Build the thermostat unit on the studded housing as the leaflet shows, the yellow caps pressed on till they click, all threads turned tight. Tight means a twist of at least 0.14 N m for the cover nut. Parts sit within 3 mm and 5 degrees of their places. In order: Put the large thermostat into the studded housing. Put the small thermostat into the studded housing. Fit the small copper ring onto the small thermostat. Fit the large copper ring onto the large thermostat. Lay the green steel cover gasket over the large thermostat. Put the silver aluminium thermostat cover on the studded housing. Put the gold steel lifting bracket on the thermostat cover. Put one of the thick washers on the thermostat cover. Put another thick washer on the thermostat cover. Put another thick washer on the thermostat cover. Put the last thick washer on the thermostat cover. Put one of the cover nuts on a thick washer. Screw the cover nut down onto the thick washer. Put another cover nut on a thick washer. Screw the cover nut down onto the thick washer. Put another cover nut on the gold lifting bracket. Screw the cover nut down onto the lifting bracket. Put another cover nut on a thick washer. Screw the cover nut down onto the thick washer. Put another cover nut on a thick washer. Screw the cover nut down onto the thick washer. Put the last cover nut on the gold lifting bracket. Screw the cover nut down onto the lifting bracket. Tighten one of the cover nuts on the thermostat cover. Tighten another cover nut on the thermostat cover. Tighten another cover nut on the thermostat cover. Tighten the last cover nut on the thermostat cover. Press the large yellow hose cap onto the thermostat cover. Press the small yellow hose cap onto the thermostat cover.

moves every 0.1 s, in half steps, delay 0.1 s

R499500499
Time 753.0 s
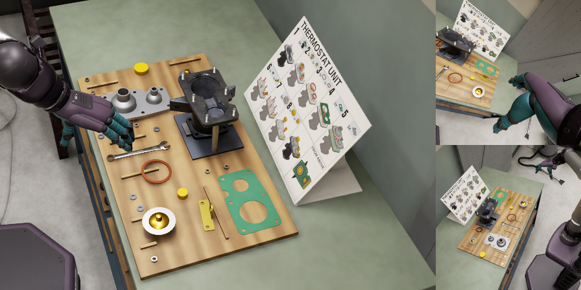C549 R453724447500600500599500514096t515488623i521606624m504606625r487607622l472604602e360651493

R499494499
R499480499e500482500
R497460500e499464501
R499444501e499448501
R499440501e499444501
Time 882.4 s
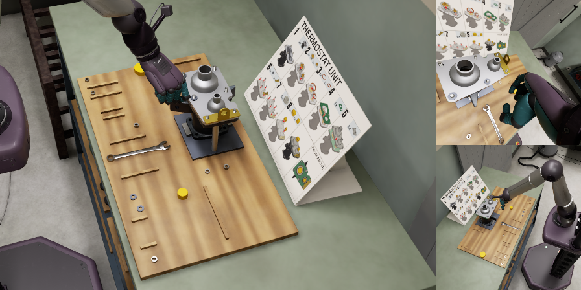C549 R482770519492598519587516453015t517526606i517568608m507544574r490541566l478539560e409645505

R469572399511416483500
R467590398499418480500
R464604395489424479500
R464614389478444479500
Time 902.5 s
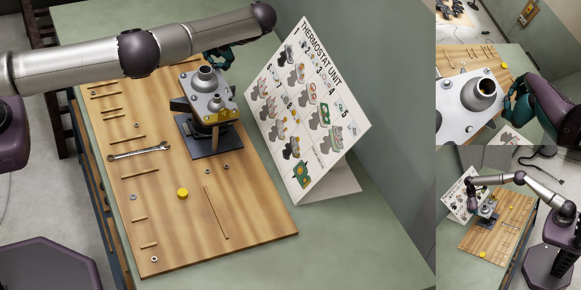C549 R512777562500600500424500565004t518533606i518560609m506544567r490542559l479541554e468710492

hold
hold
hold
hold
R497502500
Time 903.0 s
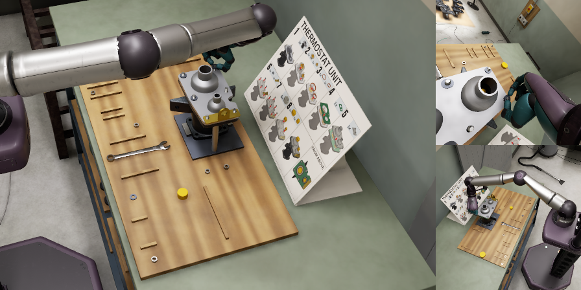C549 R512778561500600500424500565004t518533606i518560609m506544567r490542559l479541554e468710492

R497506500500500497500
R496510499
R497508497t500502499i500498499m500500501r500500501
R497506497t500501500i500499500r500500501
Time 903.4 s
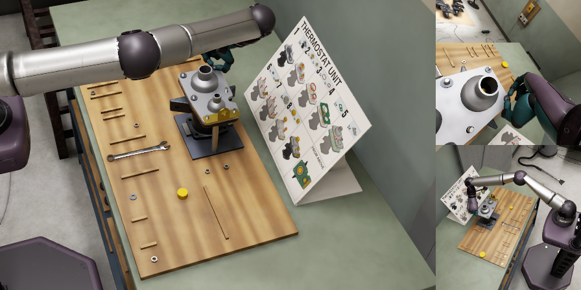C549 R512780562501600500424501565004t517533606i518560609m506544567r490542559l479541554e468710492

Rt500499500i500501500m500500499r500500499
R499500499t500496501i500503500m500500499r500500499
Rt500494501i499505500
Rt500496500i499505500m500500503r500500502l500500502
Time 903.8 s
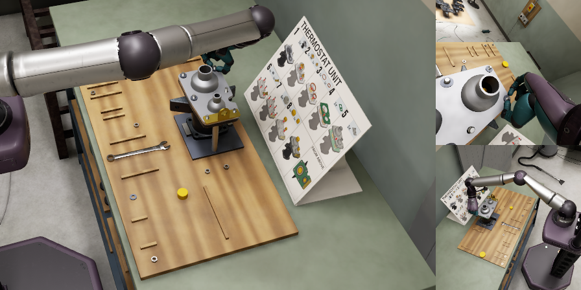C549 R512780562501600500424501565007t517531607i518562609m506544566r490542559l479540554e468710492

Ri500503499m500500505r500498503l500500503
Ri500501499m500500506r500498504
Rm500500505r500498503
Rr500500502l500500502
